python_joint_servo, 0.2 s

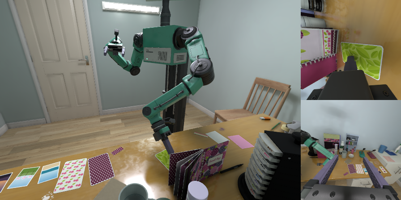R joints -11 27 18 141 -98 67 -36, 381 -69 439, 58 78 -26, 81 -58 7, 80. L joints 45 44 -88 77 -155 86 -134, 385 355 17, 11 70 -71, -11 -70 -71, 0. Torso joints 845. Camera 788 608 482, -66 -65 -37, -71 71 0
right.servo_j([-0.192, 0.472, 0.322, 2.463, -1.706, 1.165, -0.629])
right.gripper.move(0.080)
left.servo_j([0.792, 0.760, -1.529, 1.347, -2.712, 1.494, -2.342])
left.gripper.move(0.000)
torso.move(0.845)

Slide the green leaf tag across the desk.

right.servo_j([-0.192, 0.472, 0.327, 2.465, -1.702, 1.167, -0.627])
left.servo_j([0.762, 0.732, -1.552, 1.440, -2.710, 1.573, -2.257])
